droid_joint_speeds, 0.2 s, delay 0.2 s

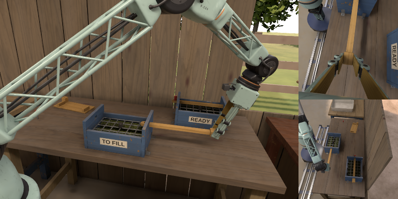R joints 57 49 74 11 75 -152, 543 -670 125, 0 35 -94, 100 1 0, 35. Torso joints 57. Base. Camera -301 -507 580, 92 17 -37, 19 -98 4

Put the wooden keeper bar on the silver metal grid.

[-0.14, -0.23, 0.51, 0.07, -0.30, 0.05, 0.86, 0.000, 0.000, 0.000, 0.00]
